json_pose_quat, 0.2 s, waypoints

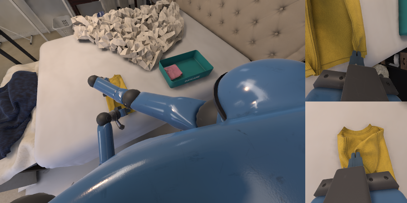R 733 63 49, 52 -19 -83, -5 -98 19, 2. L 440 -4 34, 33 -58 -75, -35 -81 47, 2. Base. Camera 88 -29 733, 42 -22 -88, -45 -89 0
{"right": {"position": [0.733, 0.063, 0.049], "rotation": [0.101, 0.957, 0.000, 0.270], "gripper": 0.002}, "left": {"position": [0.440, -0.004, 0.034], "rotation": [0.282, 0.926, -0.123, 0.217], "gripper": 0.002}, "base": [0.000, 0.000, 0.000]}

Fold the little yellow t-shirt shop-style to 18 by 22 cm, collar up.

{"right": {"position": [0.731, 0.073, 0.051], "rotation": [0.066, 0.949, -0.001, 0.308], "gripper": 0.000}, "left": {"position": [0.438, 0.011, 0.034], "rotation": [0.280, 0.927, -0.125, 0.217], "gripper": 0.004}, "base": [-0.001, -0.001, 0.000]}
